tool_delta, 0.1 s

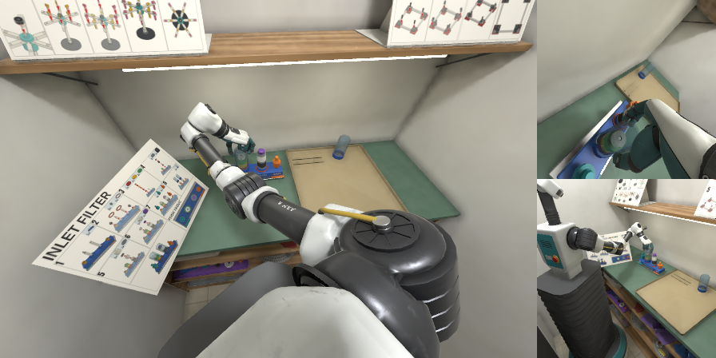R -114 518 571, 0 100 0, 93 0 36, 54, tips 13 11 124, 24 80 126, 6 80 126, -10 43 56, -22 42 51. Base. Head -38 50. Camera 669, 1 77 63, 100 -1 0

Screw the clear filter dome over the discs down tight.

R500500501501499459511t501494500i500507500m501507500r500498503l500499501
